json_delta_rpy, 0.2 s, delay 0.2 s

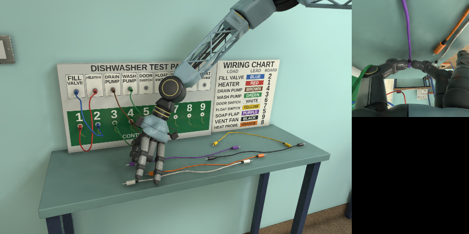R 741 247 20, 7 50 -86, -96 26 7, 5, tips 0 -17 158, 30 117 163, 0 11 160, -30 114 166. Camera 118 626 450, 70 -62 -34, -66 -75 3

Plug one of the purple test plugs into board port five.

{"arm": {"position": {"x": 0.0, "y": -0.4, "z": 2.7}, "grip": 0.00, "index": {"index_x": 0.0, "index_y": -5.0, "index_z": 2.7}, "middle": {"middle_x": 0.0, "middle_y": -1.0, "middle_z": 0.0}, "ring": {"ring_x": 0.0, "ring_y": -6.7, "ring_z": 4.7}}}
